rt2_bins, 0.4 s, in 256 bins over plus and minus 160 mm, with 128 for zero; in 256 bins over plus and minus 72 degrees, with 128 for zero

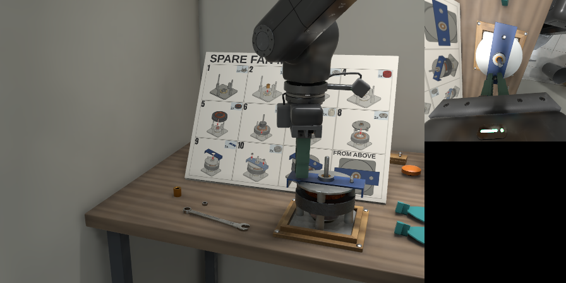R 305 297 100, 0 0 -100, -96 -28 0, 9. Base. Camera -423 157 383, 88 37 -30, 38 -92 -2

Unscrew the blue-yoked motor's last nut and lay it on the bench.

0 128 128 128 128 128 152 255 128 128 128
